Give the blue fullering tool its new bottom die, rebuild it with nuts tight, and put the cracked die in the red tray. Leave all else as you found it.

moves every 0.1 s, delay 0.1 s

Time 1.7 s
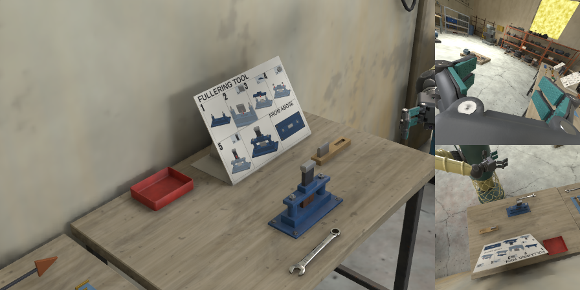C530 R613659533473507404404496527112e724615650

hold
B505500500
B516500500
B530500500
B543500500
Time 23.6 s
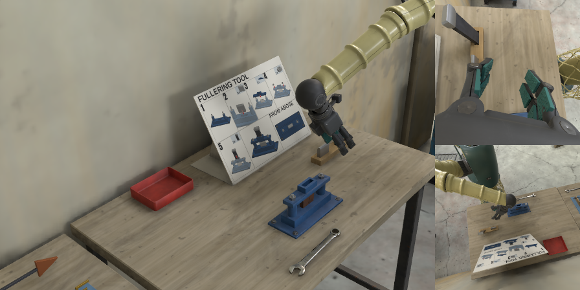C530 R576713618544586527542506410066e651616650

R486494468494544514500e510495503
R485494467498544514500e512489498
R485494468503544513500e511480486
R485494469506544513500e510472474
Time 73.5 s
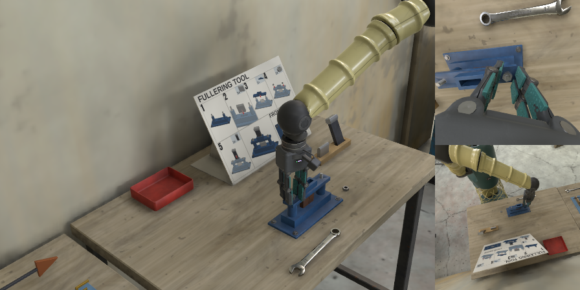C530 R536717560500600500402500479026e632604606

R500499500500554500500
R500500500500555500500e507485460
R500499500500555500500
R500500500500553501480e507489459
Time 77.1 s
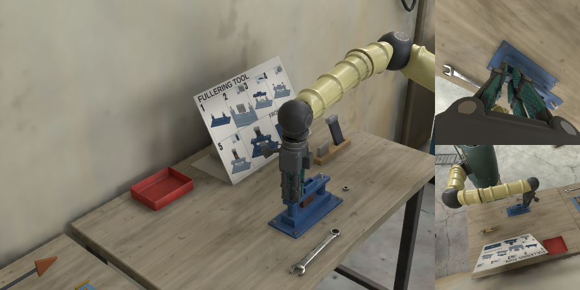C530 R536717561500600501543500590012e619652647

R501499499500552500500e504485495
R501500500500552500500
R500500500500553500500e505482493
R500499499500554500500
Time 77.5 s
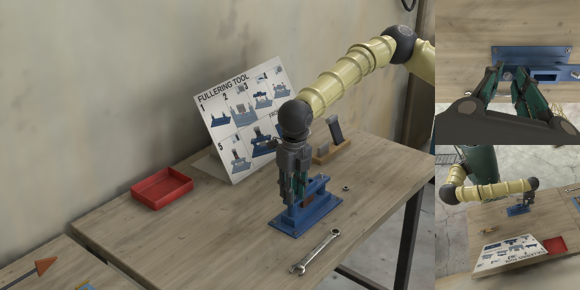C530 R536717560500600501595500532026e621643643

R500501500500554500500e505481491
R500500500500554500500
R500500500499555500500e506479489
R500499500500555500500e507479488
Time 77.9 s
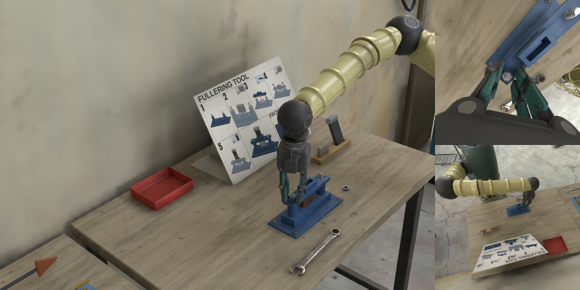C530 R536717560500600500588500453026e623634639

R500499500500555500500
R500499500500555500500e507476484
R500499499500555500500e507478484
R500500500500554500500
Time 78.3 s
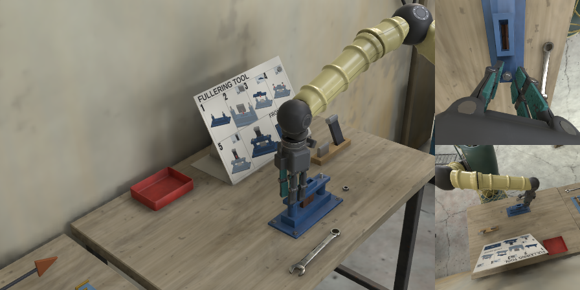C530 R536717560500600500526500403026e626625632

R500500500500554500500e508476479
R501499499500554501500e508477478
R501499500500554500500
R500499500500554500500e507477472
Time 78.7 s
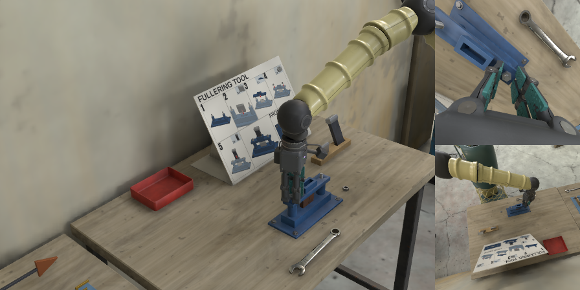C530 R536717560500600500447500415027e629614621

R499499500500555500500
R500500500500555500500e507478468
R500500500500554500500
R500500500500554500500e508481464
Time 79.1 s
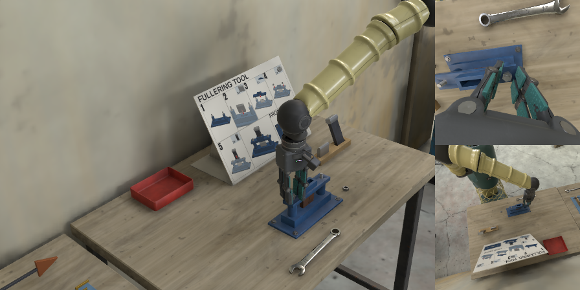C530 R536717560500600500402500481026e632605607

R500499500500554500500e508483463
R501499500500554500500e508484461
R501500500501554500500e507486458
R500500500501552500480
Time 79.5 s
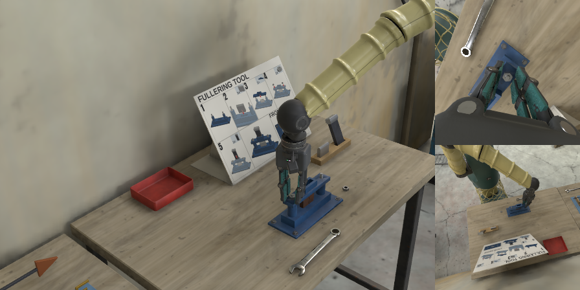C530 R536717560500600500419500558027e635598590

R499500500500518501500e503496486
R500499500500474500500
R501500500500450500500e494512540
R501500499500445500500
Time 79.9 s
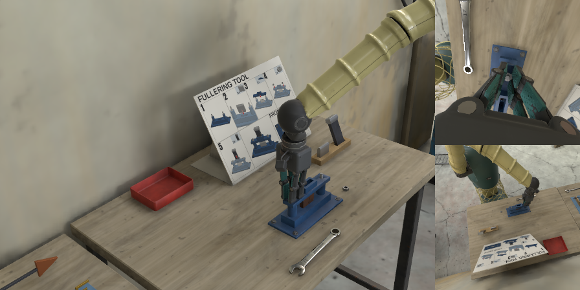C530 R536716560500600501422500562013e635599593

R501500499500444500500e492518545
R500500499499444499500
R500500499499444499500e491522541
R500500499499444499500
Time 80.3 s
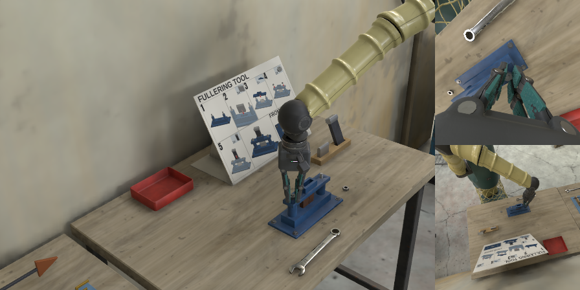C530 R536717560500600501401500486012e632606610

R501500499500444499500e491524536
R501499499500444500500
R500499499499444500500e491526531
R500499499499444499500e491528530
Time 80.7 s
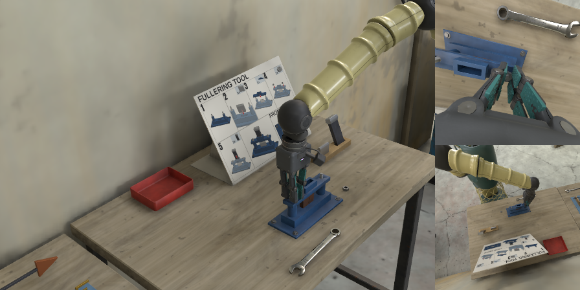C530 R536717560499600501443500417012e629616623

R500499499500445499500e491528527
R500499499500445500500
R500499499499444500500e493525522
R500499499499445500500e493526520
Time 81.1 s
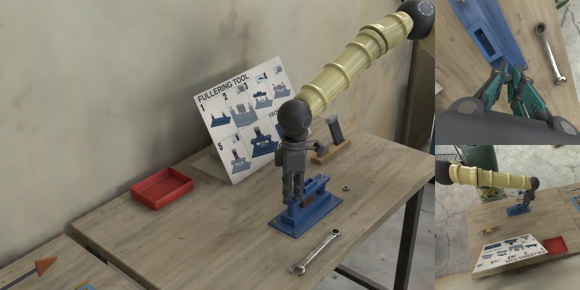C530 R536717560500600501522501402012e626627633

R500499499500445500500e493526518
R500499499500445500500
R500499499500445499500e493524514
R500499499500445499500
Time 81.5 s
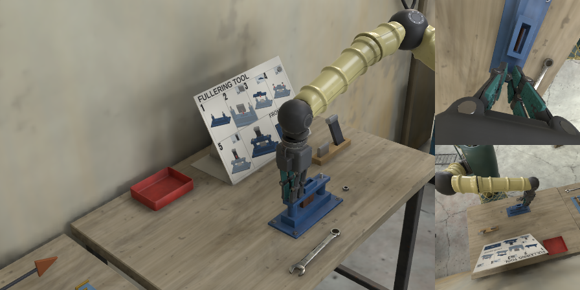C530 R536717561500600501586501449012e623637640

R500499499499445499500e494523512
R500499499499445500500e494523511
R500499499500446500500e495521510
R500499499500447500500
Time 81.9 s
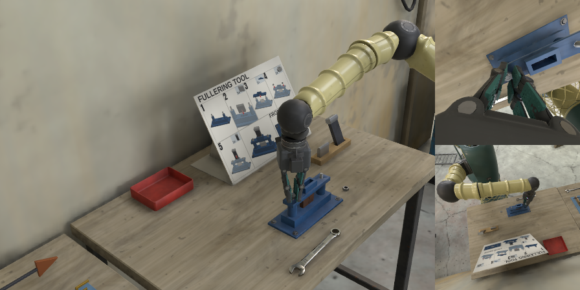C530 R536717561500600501596500529012e620646644

R500499499500448500500e496519507
R500499499500449500500
R500499499500462500500e497514505
R500499499500482500500
